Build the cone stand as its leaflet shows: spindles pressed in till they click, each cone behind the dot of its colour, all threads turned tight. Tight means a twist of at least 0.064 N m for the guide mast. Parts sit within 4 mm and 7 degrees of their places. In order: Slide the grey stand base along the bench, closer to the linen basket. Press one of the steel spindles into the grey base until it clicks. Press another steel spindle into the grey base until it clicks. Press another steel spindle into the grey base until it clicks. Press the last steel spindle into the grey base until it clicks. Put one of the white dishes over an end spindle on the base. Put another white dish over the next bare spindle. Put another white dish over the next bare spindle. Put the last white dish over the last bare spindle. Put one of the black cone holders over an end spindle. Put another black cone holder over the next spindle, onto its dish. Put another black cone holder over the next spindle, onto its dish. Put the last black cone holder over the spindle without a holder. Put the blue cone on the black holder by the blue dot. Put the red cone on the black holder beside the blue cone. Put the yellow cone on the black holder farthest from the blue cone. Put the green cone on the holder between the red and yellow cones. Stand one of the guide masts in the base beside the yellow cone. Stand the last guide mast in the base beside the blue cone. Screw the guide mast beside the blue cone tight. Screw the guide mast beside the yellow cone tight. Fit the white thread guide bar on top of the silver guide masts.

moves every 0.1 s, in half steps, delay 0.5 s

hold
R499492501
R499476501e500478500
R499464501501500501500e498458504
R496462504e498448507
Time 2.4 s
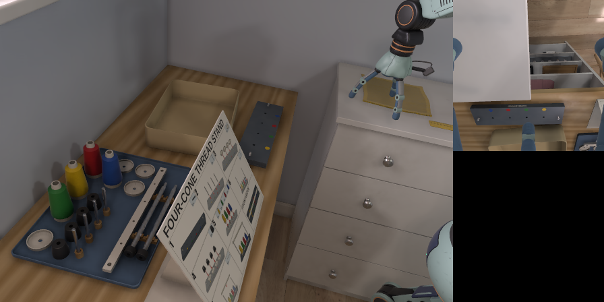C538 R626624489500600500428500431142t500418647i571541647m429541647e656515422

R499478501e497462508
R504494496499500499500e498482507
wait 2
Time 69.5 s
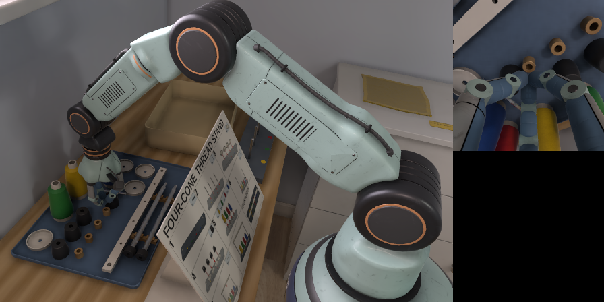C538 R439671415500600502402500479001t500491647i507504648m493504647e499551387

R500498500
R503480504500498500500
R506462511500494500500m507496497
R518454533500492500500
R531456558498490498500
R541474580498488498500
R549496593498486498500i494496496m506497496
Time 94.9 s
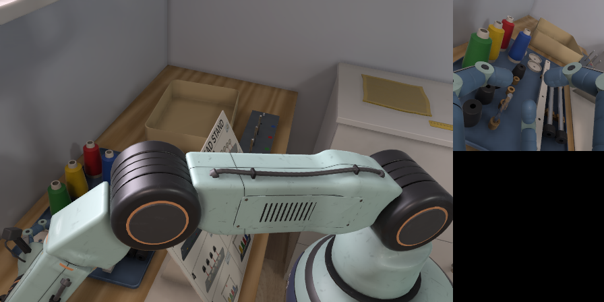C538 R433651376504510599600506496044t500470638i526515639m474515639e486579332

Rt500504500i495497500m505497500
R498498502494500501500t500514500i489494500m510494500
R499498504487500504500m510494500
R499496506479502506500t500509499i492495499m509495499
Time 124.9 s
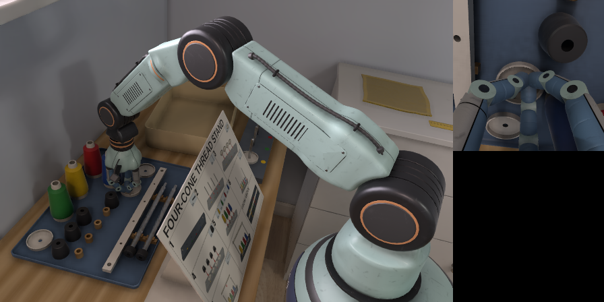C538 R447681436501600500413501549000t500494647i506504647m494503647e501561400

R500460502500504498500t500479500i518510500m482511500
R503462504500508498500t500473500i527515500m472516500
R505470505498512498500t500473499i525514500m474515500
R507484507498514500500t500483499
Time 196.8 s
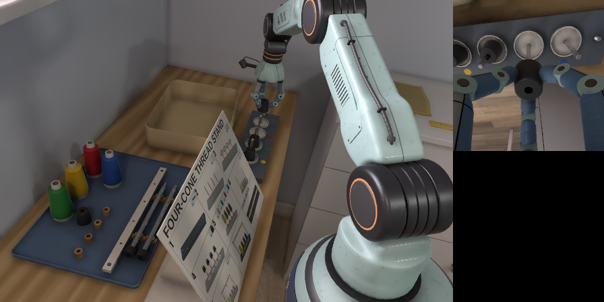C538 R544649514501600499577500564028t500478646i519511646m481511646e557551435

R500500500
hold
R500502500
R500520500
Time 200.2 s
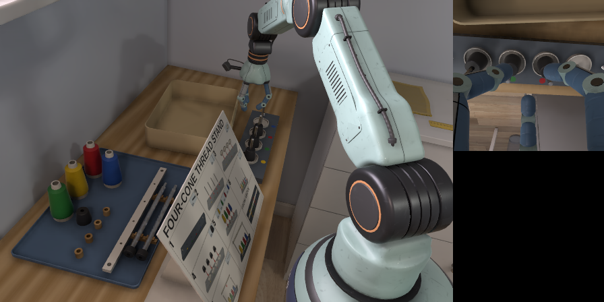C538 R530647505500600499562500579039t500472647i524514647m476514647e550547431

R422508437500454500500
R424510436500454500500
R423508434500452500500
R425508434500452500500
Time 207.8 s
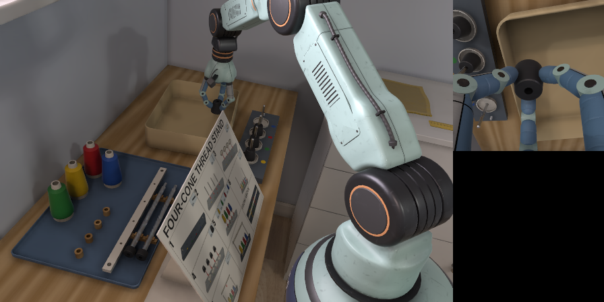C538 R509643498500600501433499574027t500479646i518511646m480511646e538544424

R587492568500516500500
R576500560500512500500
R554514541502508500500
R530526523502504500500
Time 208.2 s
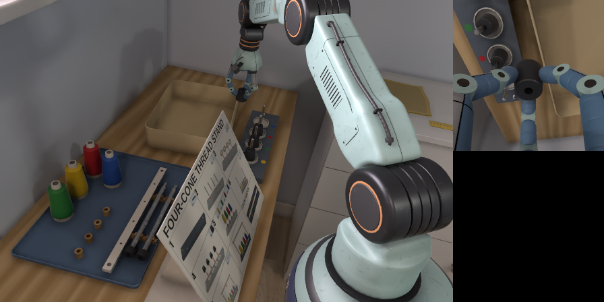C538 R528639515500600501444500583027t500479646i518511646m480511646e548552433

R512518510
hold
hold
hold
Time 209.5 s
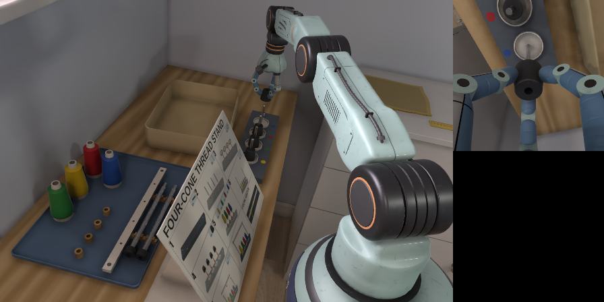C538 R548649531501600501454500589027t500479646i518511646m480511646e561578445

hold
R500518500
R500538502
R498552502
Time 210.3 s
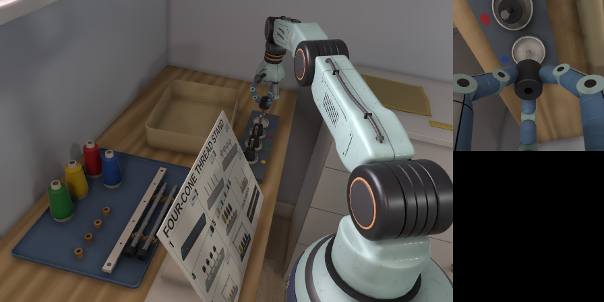C538 R548657531501600501454499589027t500479646i519511646m480511646e560581445

R500522500t500507497i490494495m510495496
Rt500502499i496498499m504498499
Rt500499500i501501500m499501500
R500500500t500497500i503502500m497502500
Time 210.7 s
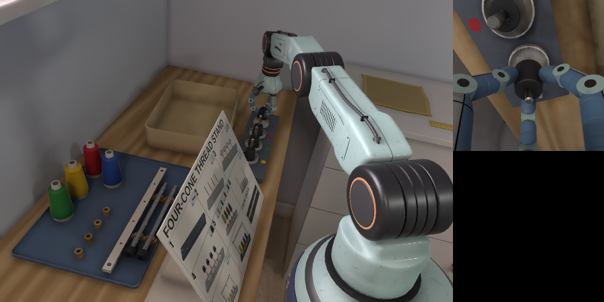C538 R548668531501600501454500589027t500479646i518511646m480511646e560589446

Rt500495500i504502500m496502500
Rt500493500i506503500m494503500
Rt500495500m497502500
Ri503502500
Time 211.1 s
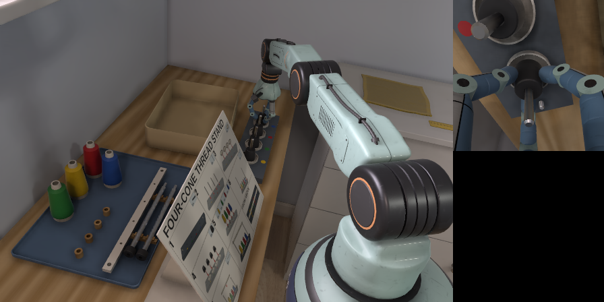C538 R548673531501600501454499589028t500478646i519511646m480511646e561593446

hold
hold
R500480500
R500456500t500495500i504502500m495503500
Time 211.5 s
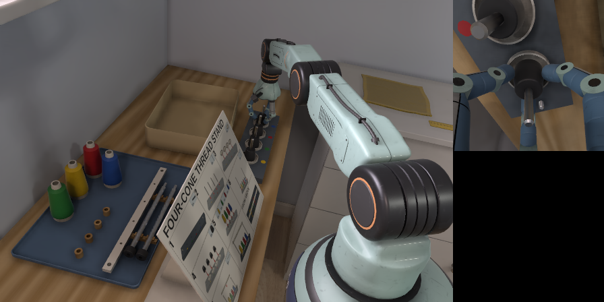C538 R548673531501600501454499589037t500473646i523513647m476513646e561593446

R500428500
R497412496
R484412489500498500500i502501500
R467424475500496500500
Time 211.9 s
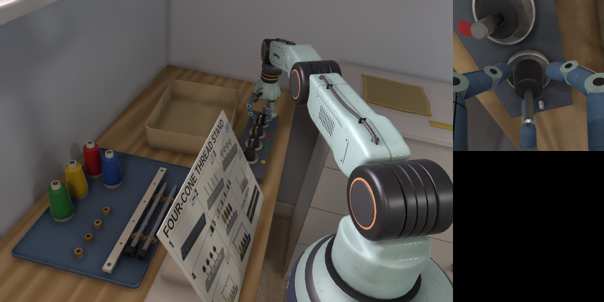C538 R548673531501600501454500589043t500471646i526515647m475515646e561593446

R441444456500492500500
R420462439500488500500
R413478432498486500500
R410488431498484500500
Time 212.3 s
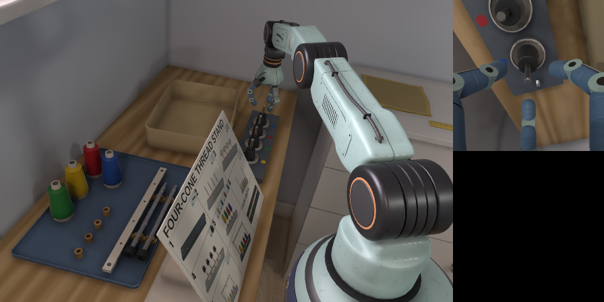C538 R548656531501600502454499589052t500466646i529517647m470517646e560582445

R409496431500482500500
R409498431500482500500
R410500431498482500500
R411500433498482500500
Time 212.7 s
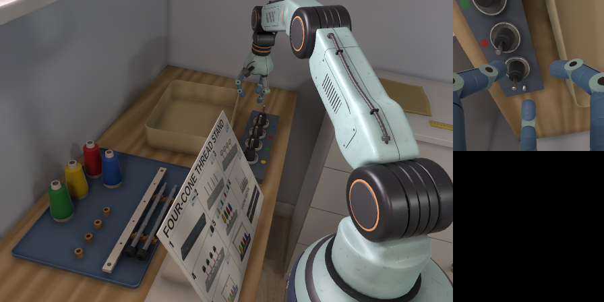C538 R534646520501600502448498585053t500466646i530517647m470518646e553561439

R411500433500482500500
R410500431500482500500
R410500431500482500500
R409500431500480502500
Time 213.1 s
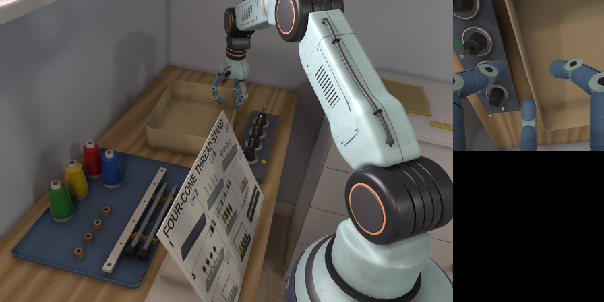C538 R514645505501600502437499578053t500466646i530517647m470518646e543549429

R409502431498480502500
R411502433498480500500
R411500433500480500500
R411500433500480500500
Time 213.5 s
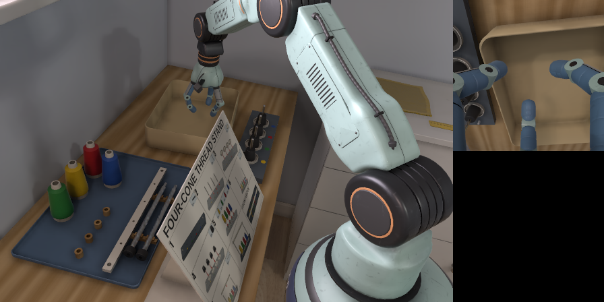C538 R494645490501600503427499568053t500466646i530517647m470518646e533544421

R411500433500480500500
R411502433500482502500
R409502431500482502500
R411502433500482500500
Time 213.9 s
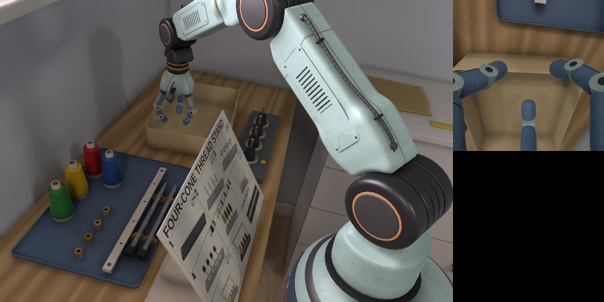C538 R474645474500600503417499556053t500466646i530517647m470518646e524543413

R418506437500482500500
R429514446500484500500
R451522464500490502500
R472526481498496502500
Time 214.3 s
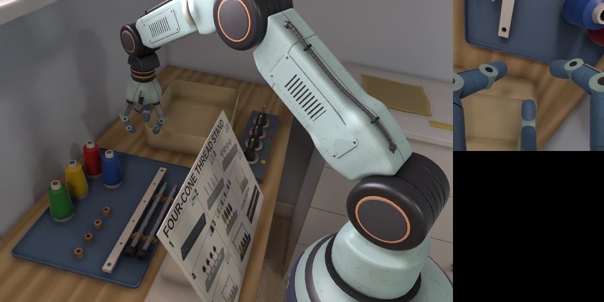C538 R455645459500600503410498543053t500466646i530517647m470518646e515545406

R490518492
R498506498
R500500500
hold
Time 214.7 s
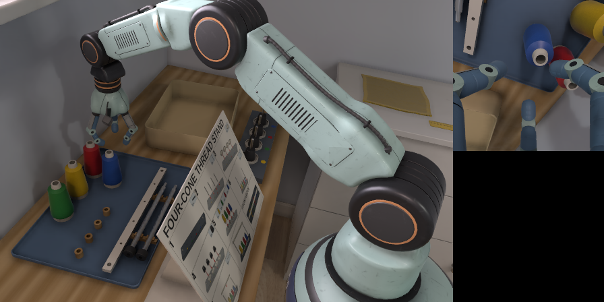C538 R438647446500600504405499532053t500466646i530517647m470518646e506552400

R500504500
R500520500
R500540500
R500550500
R500550500
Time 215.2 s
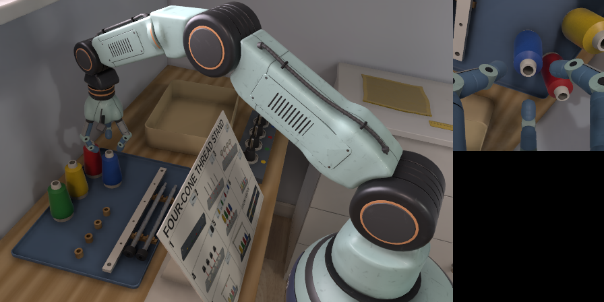C538 R435650445499600503405498531053t500466646i530517647m470518646e503555399

R500542500
R500532500
R500518500
hold
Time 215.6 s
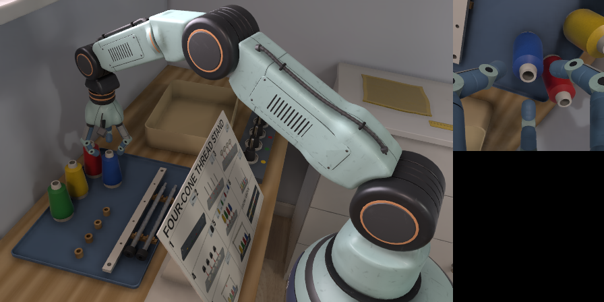C538 R435655445499600503405498531053t500466646i530517647m470518646e503557399

hold
Rt500504500i495497500m504498500
hold
Rt500504500m504498500
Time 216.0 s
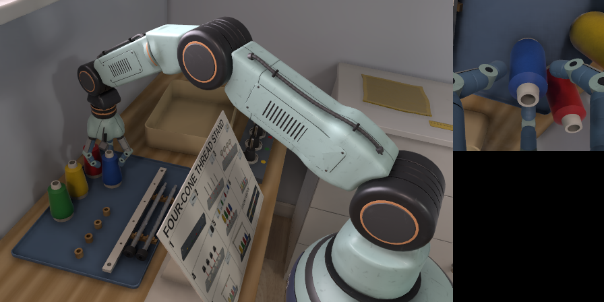C538 R435664445499600503405498531053t500466646i530517647m470518646e501562401

Rt500504500i495497499m504498500
Rt500504500i495497499m504498500
Rt500504500i495497500m504498500
Rt500499500i501500500m504497500
Rt500503499i495497498m504497499
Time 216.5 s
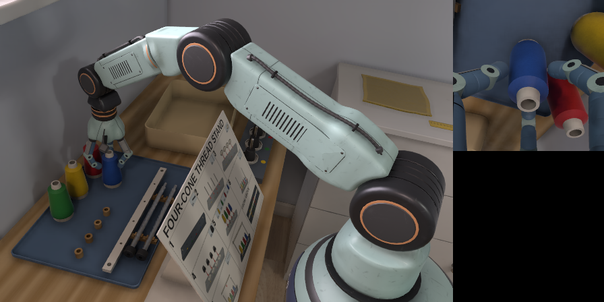C538 R435665445499600503405498531047t500468646i527515647m472516646e501562401

Rt500508497i489494495m509495496
Rt500511496i486492494m511494495
Rt500512496i486492494m512493494
Rt500511496
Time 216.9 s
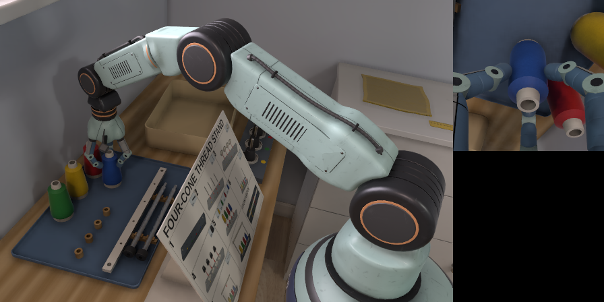C538 R435665445499600503405498531040t500471647i524514647m476515647e501562401

Rm512493495
hold
hold
R502480502
R509458506
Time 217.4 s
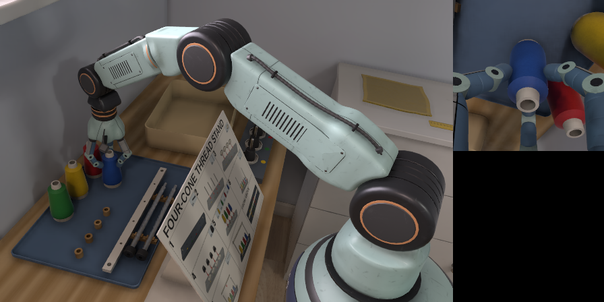C538 R435665445499600503405498531038t500472646i523513646m477514646e501562401

R528440521500504500500
R551436538500510498500
R570442553500514500500
R582454563500518500500
R587466566500518498500
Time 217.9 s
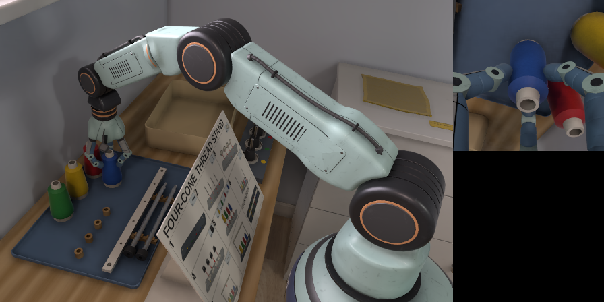C538 R435663445499600503405498531038t500472646i523513646m477513646e501561400

R587472568500518498500
R587476568500520500500
R589476567500520500500
R587476568500518498500
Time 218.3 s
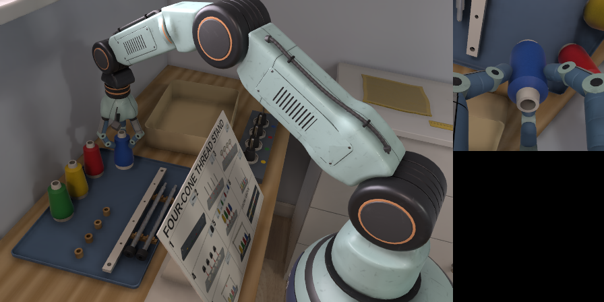C538 R446651452499600503407498537038t500472646i523513646m477514646e508550402

R587476568500518498500
R587478568500520498500
R589478567500520500500
R589478567502520500500i487491494
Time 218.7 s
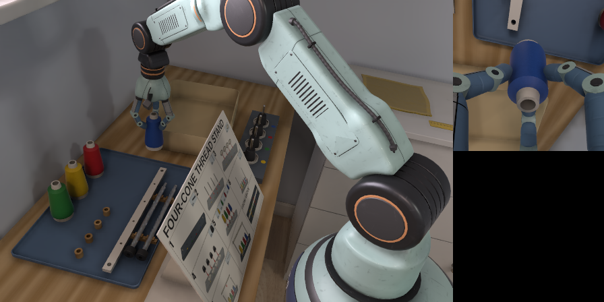C538 R465644467499600503413498550038t500472646i523513646m477514646e519543408

R587476568502518498500
R587476568500518498500
R587478568500518500500
R589478567502518500500
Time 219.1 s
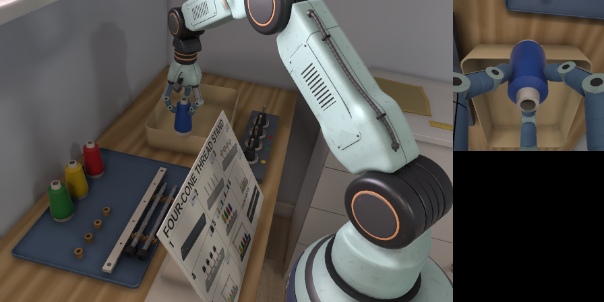C538 R484639482500600502422499562038t500472646i523513646m477514646e528541415

R589478567502518498500
R587478568500518498500
R588478570500518500500
R590484569502516500500
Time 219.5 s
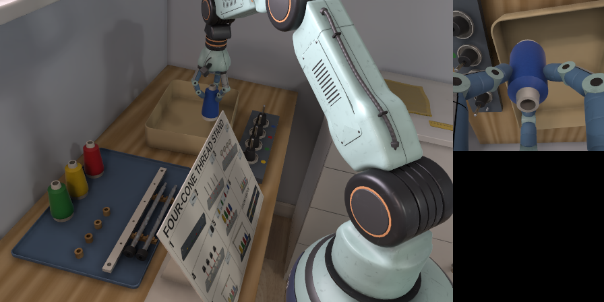C538 R503634497501600502431499573038t500472646i523513646m477514646e538542422

R587492568502514500500
R580506563500512500500
R569522555500510500500
R545534535502506500500
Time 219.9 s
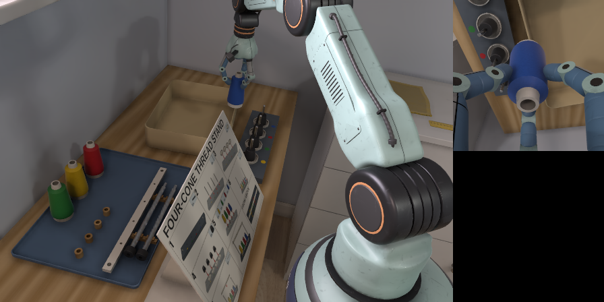C538 R523629512501600502442499581038t500472646i523513646m477514646e547547430

R521538517502504500500
R505522505
hold
hold
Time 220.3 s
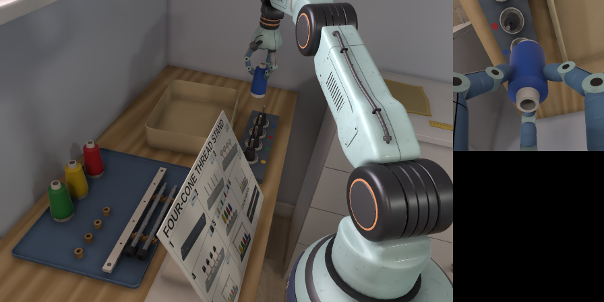C538 R542627527501600502451499587038t500472646i523513646m477514646e557563440

hold
R502518500500500498500
R502540500
R500556500
